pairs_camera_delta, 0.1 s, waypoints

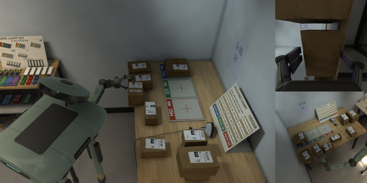R -62 -81 2109, 100 -6 5, 1 73 69, 112. Base. Camera 1438, -1 -73 -69

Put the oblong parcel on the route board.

position x=+2 y=-1 z=+0 rotation rx=+0.0 ry=-0.1 rz=-0.1 | base forward=+0 left=+0 turn_left=+0.0
